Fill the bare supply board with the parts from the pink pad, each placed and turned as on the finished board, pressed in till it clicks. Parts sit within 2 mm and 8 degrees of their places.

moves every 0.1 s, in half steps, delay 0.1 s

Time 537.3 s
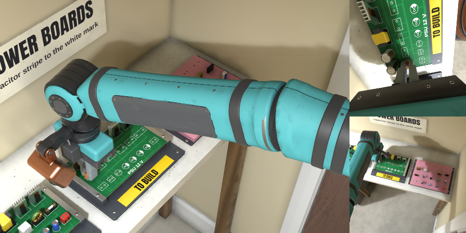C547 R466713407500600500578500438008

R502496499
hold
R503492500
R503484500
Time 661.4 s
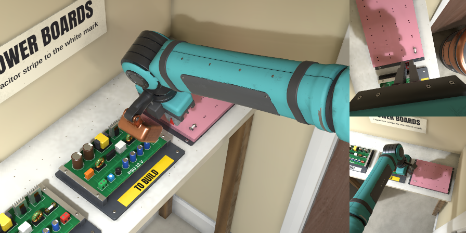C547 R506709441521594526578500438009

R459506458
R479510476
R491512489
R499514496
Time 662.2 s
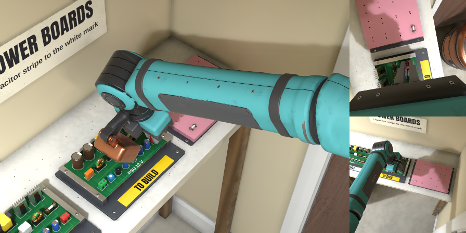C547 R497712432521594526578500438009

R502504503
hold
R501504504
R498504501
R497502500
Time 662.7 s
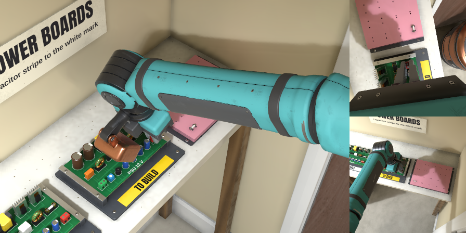C547 R497712432521594526578500438009

R498502497
R499502496
R501502494
R503502495
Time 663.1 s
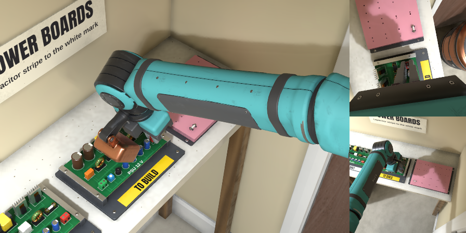C547 R497712432522594526578500438009

hold
R506502498
R506502501
R504502502
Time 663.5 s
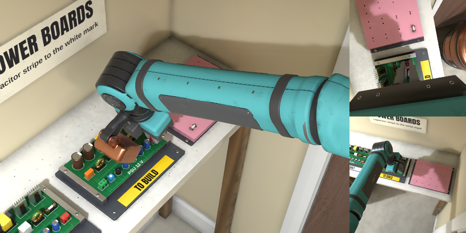C547 R497712432521594527578501438009

R500500503
R500498500
R500498497
hold
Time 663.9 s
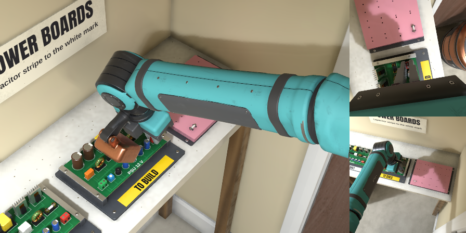C547 R497713432521594526578500438009

R500498497
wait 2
R502504499
R502512499
R503518500498500501500
R503524500
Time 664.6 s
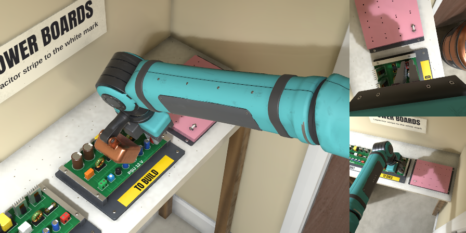C547 R497713432521594527578500438009

hold
R503520500
R502508499
R500498497500500500500
R500494497
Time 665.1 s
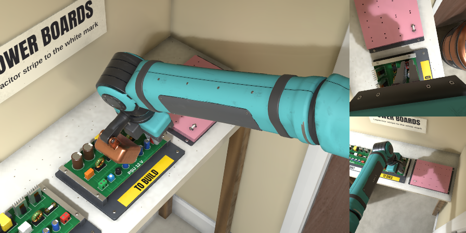C547 R498713432521594526578500438009

hold
hold
hold
R500494497500500500510
R500494497500500500508
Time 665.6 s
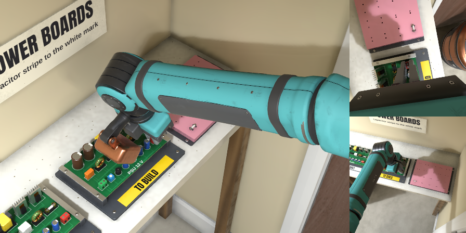C547 R498713432521594526578500438009

hold
hold
R503494500
R502486499
R504478502497500502500
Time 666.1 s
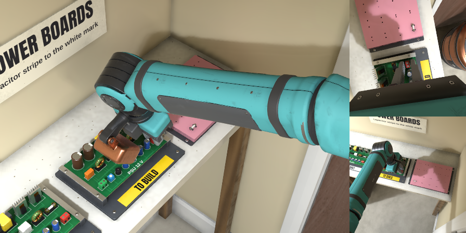C547 R497713432521594526578500438017

R508474504492500506500
R517476509484500512500
R526482513475500520500
R534490517467500526500
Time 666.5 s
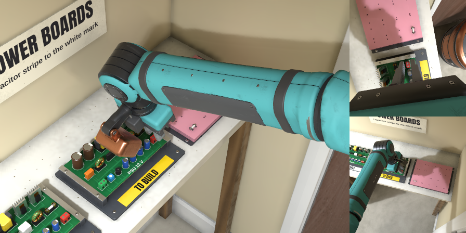C547 R498709433518596523578500438017

R535496518464500531500
R536500520462500533500
R536502520462500533500
R538506519461500531500
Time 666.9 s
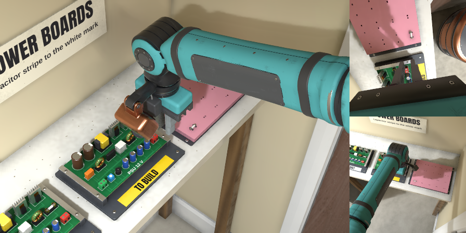C547 R504708436502600503579500438017

R538508519461500531500
R538508519461500531500
R538510519461500531500
R535510518462500530500
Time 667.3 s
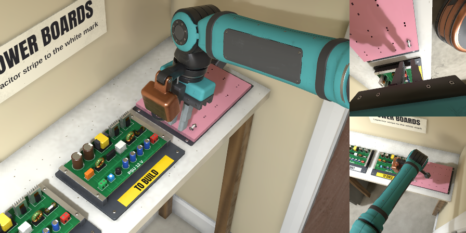C547 R510710439484597480579500438017

R532510518465500527500
R528508513472500522500
R522506508478500517500
R514506504
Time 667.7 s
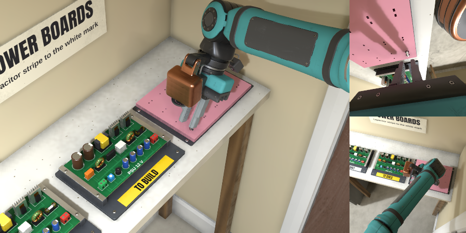C547 R515712442469587461578500438017

R507502502494500505500
hold
hold
hold
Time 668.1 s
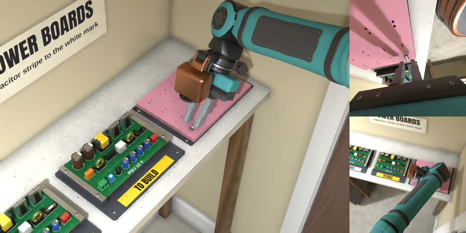C547 R517713443465582456578500438017

R499504498
R499510498
R500514497
R500512497
hold
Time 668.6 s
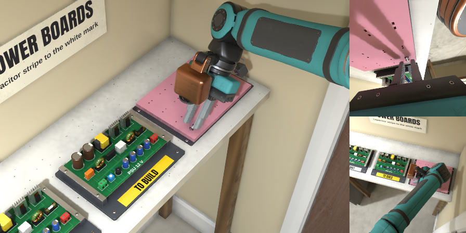C547 R517714443465583456578500438017

R500502497
hold
hold
hold
R502498499500502500483
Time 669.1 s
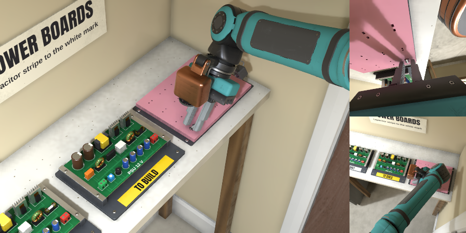C547 R517715443465583456578500438017

hold
hold
R499498498
hold
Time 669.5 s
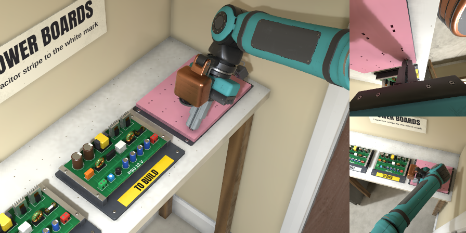C547 R517715443464582456578500437003

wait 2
R500492497
R497486497
R484478493
R463474489
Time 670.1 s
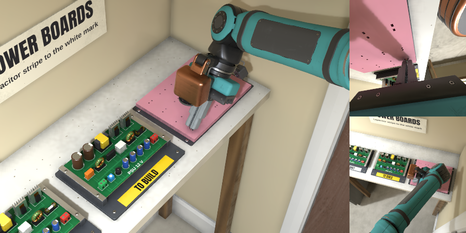C547 R517715443464582456578500437003

R427472479500498500500
R398472472
R381476467
R386478468
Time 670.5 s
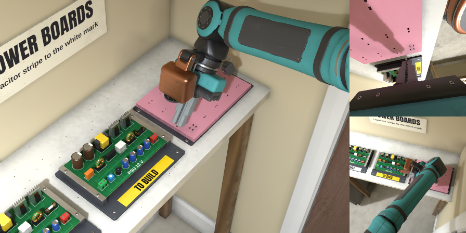C547 R507711441465583456578500438003

R409484475
R435488482
R464500490
R485506497
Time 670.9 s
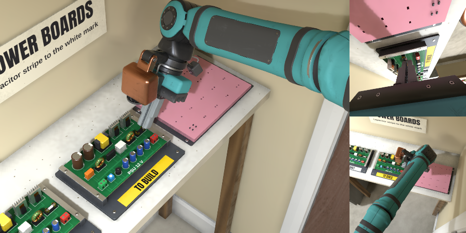C547 R490708436465583456579500438003

R498512497
R502512499
R502510499
R502504499
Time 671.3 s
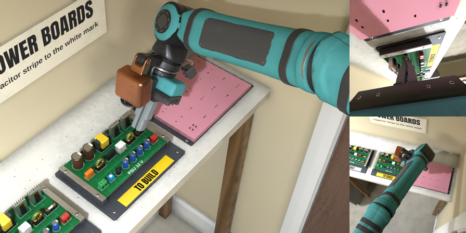C547 R488710436465582456578500438003

hold
hold
R500506497
R499512496502500499500
R498516494
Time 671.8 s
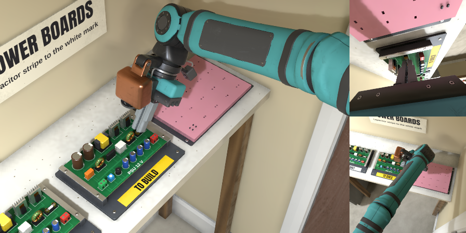C547 R488711436465582456578500438003

R498518494
hold
hold
R499506496
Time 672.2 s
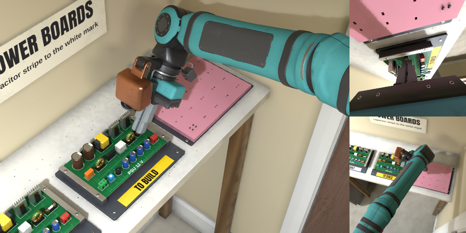C547 R488712436465583456578501438003

R500498497499500498500
R502496499
hold
hold
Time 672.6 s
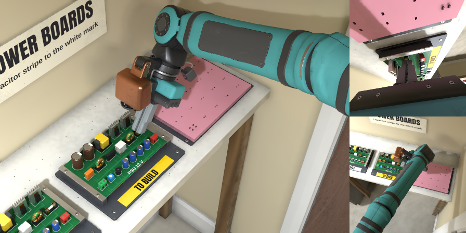C547 R488712436465583456578500438003

R500496497
hold
hold
R500496497498500501510
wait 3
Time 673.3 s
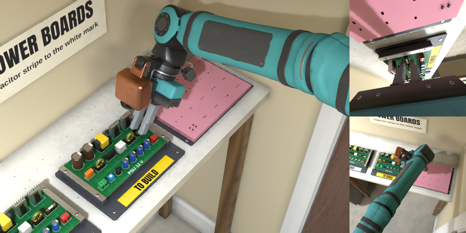C547 R488711436465582455578500438013

R502492499
R502484499
R502472499504500499500
R503462498509500495500
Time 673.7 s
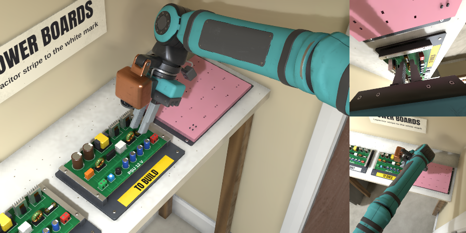C547 R488710436465582455578500438013

R506454495514500489500
R511450491524500481500
R513448490530500476500
R513444487534500473500
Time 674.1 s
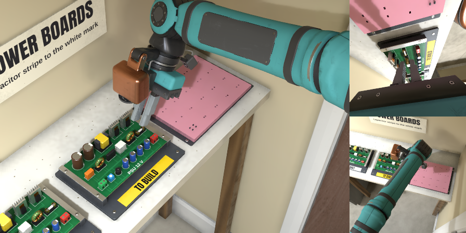C547 R489703435471588463578500438013

R513444487536500471500
R513444490538500470500
R514444492536500471540
R513448490533500474540
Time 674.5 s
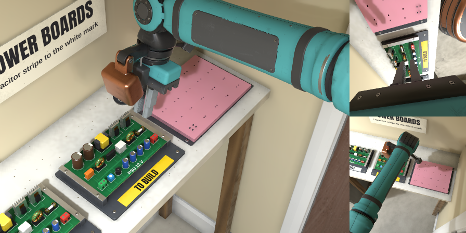C547 R491694433487598483578500438013

R511454491527500479540
R509460493520500484540
R506472495513500490540
R504484499506500495533
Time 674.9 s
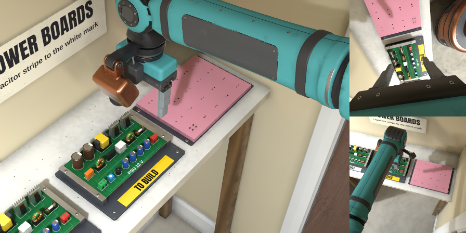C547 R493687432499600498578500438088

hold
R502496499
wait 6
R503498500
hold
hold
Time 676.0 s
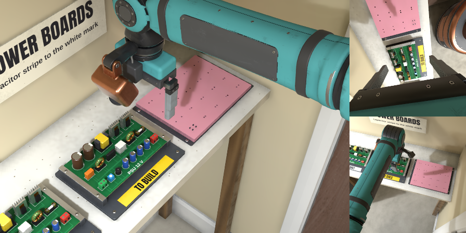C547 R493685432500600500578500438110

hold
hold
hold
hold
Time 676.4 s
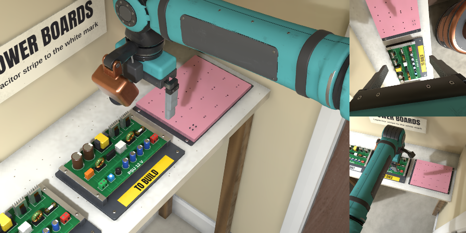C547 R493686432500600500578500438110

hold
hold
hold
hold
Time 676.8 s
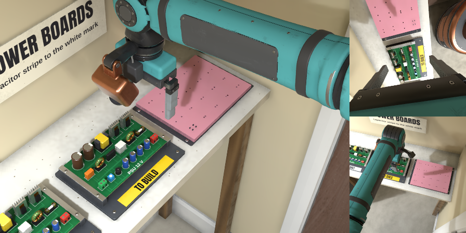C547 R493686432500600500578500438110

done
